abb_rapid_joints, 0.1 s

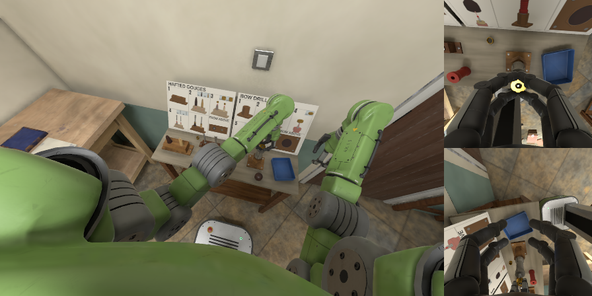R joints 17 -13 97 28 121 147 -67, 494 -320 233, 0 1 -100, -99 15 1, 36, tips 19 -25 147, 18 26 147, -18 26 147, -18 -26 147. L joints -32 18 70 12 44 -125 167, 528 -84 186, 0 0 -100, 2 -100 0, 0, tips 20 4 145, 18 -6 145, -18 -9 146, -18 10 146. Torso joints 785. Base. Camera 101 15 797, 51 13 -85, 24 -97 0
T_ROB_R: MoveAbsJ [16.5,-12.7,96.6,28.3,120.9,147.1,-67.0], vmax, fine, tool0;
T_ROB_R: g_MoveTo 35.5;
T_ROB_R: Set_thumb [19.0,-25.3,146.9];
T_ROB_R: Set_index [18.4,26.2,146.6];
T_ROB_R: Set_middle [-18.4,25.9,146.7];
T_ROB_R: Set_ring [-18.4,-25.6,146.6];
T_ROB_L: MoveAbsJ [-32.2,17.6,70.2,12.3,43.6,-124.7,167.0], vmax, fine, tool0;
T_ROB_L: g_MoveTo 0.0;
T_ROB_L: Set_thumb [19.6,4.1,144.9];
T_ROB_L: Set_index [18.4,-5.9,145.1];
T_ROB_L: Set_middle [-18.4,-8.5,145.6];
T_ROB_L: Set_ring [-18.4,9.5,146.1];
Set_torso [785.3];
Set_base [0.0,0.0,0.0];

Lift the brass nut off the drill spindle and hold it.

T_ROB_R: g_MoveTo 35.4;
T_ROB_R: Set_thumb [18.9,-25.5,146.9];
T_ROB_R: Set_index [18.4,26.4,146.5];
T_ROB_R: Set_middle [-18.4,26.2,146.8];
T_ROB_R: Set_ring [-18.4,-25.5,146.6];
T_ROB_L: MoveAbsJ [-32.3,17.8,70.1,12.1,43.7,-124.7,167.0], vmax, fine, tool0;
T_ROB_L: Set_thumb [18.4,1.0,143.5];
T_ROB_L: Set_index [18.4,-0.6,142.8];
T_ROB_L: Set_middle [-18.4,-1.4,142.3];
T_ROB_L: Set_ring [-18.4,0.9,142.6];
